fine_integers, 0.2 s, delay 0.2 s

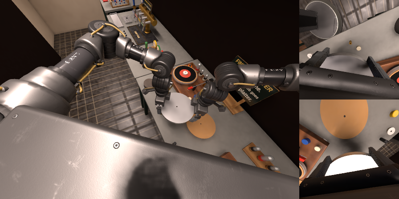R 419 -166 173, 0 9 -100, -100 2 1, 110. L 420 19 173, -1 -8 -100, 100 0 -1, 110. Base. Camera 115 12 752, 47 12 -87, 25 -97 0
41865,-16554,17302,-21590,21962,1026,11000,41997,1948,17268,21840,21878,-960,11000,0,0,0

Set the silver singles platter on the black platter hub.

41833,-15356,17702,-21531,21630,1366,10997,41871,1082,17660,21718,21551,-1372,11000,-5575,464,-1703
